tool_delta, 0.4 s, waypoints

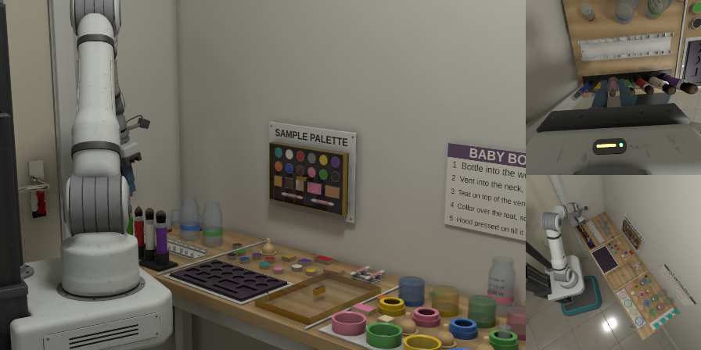R -347 446 1944, 15 98 16, 73 0 -69, 19. Base. Camera 613, 0 21 98, 100 0 0

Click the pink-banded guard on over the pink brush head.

R469495497500499500493
